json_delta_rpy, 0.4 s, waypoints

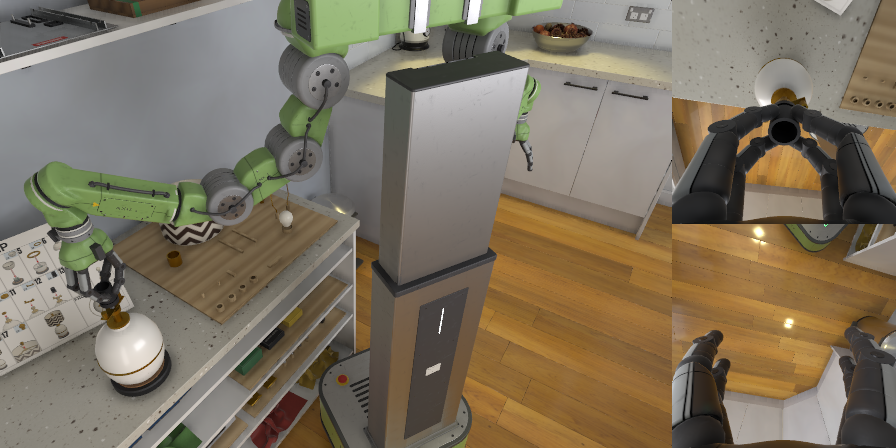R 232 -542 939, 0 0 -100, 71 71 0, 126, tips 18 -74 147, 18 74 147, -18 74 147, -18 -74 147. L 72 701 1047, -1 0 -100, 61 -79 0, 11, tips 19 14 146, 18 -13 146, -18 -11 146, -18 11 146. Base. Camera -762 535 1734, 72 -32 -61, -42 -90 -3

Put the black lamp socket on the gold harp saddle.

{"right": {"position": {"x": 0.2, "y": -0.1, "z": -0.1}, "index": {"index_x": 0.0, "index_y": -0.1, "index_z": 0.0}, "middle": {"middle_x": 0.0, "middle_y": -0.1, "middle_z": 0.0}, "ring": {"ring_x": 0.0, "ring_y": 0.1, "ring_z": 0.0}}, "left": {"position": {"x": -1.9, "y": -1.0, "z": -2.9}, "rotation": {"roll": 0.3, "pitch": -0.3, "yaw": 0.0}, "grip": 0.00, "thumb": {"thumb_x": -0.5, "thumb_y": -7.7, "thumb_z": -3.2}, "index": {"index_x": 1.0, "index_y": 15.1, "index_z": -6.1}, "middle": {"middle_x": 1.0, "middle_y": 8.8, "middle_z": -3.2}, "ring": {"ring_x": 1.0, "ring_y": -11.5, "ring_z": -4.8}}, "base": {"forward": 0.1, "left": -0.1, "turn_left": 0.0}}
